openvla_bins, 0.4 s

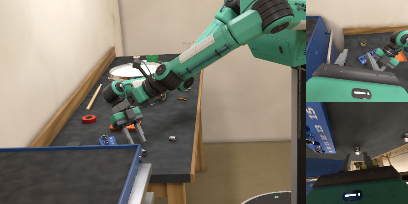R -58 144 1865, 42 87 -26, 82 -25 51, 40. L -108 17 1708, -76 47 44, 37 -24 90, 60. Camera 776, -8 -94 -32

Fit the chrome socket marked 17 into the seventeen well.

132 140 128 126 130 129 92 128 128 128 128 128 128 139
